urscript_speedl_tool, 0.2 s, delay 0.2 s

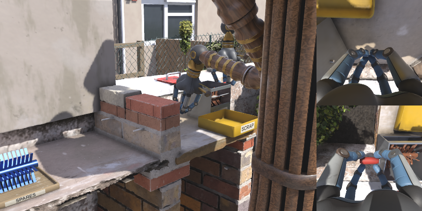R 351 333 1724, 0 100 0, -100 0 2, 45, tips 0 -32 179, 32 0 179, 0 32 179, -32 0 179. L 110 423 1536, -23 94 25, -7 25 -97, 12, tips 0 15 178, 13 0 179, 1 -16 177, -8 0 177. Base. Camera 488, 0 25 97, 100 1 0

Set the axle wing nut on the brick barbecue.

speedl(in_tool([0.000, 0.000, 0.000, 0.00, 0.00, 0.00]), a=5) # right
rq_move(197) # right
set_thumb([0.000, 0.000, 0.000]) # right
set_index([0.000, 0.000, 0.000]) # right
set_middle([0.000, 0.000, 0.000]) # right
set_ring([0.000, 0.000, 0.000]) # right
speedl(in_tool([0.011, 0.016, 0.056, 0.00, 0.00, 0.00]), a=5) # left
rq_move(244) # left
set_thumb([0.000, 0.000, 0.000]) # left
set_index([0.000, 0.000, 0.000]) # left
set_middle([0.000, 0.000, 0.000]) # left
set_ring([0.000, 0.000, 0.000]) # left
set_base([0.000, 0.000, 0.00])
